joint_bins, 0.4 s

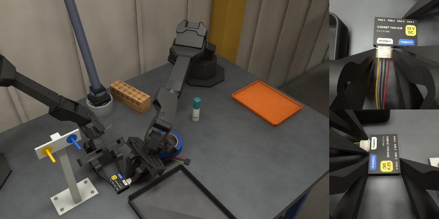R joints 72 23 117 -71 48 -55, 326 -126 10, 74 0 -67, 1 -100 1, 39. L joints 55 47 63 28 46 128, 363 -89 15, -3 -55 -83, -100 3 1, 22. Camera 866 -344 777, -60 45 -66, 60 80 0

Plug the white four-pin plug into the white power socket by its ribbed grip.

128 128 129 127 128 129 112 128 129 126 128 129 128 47
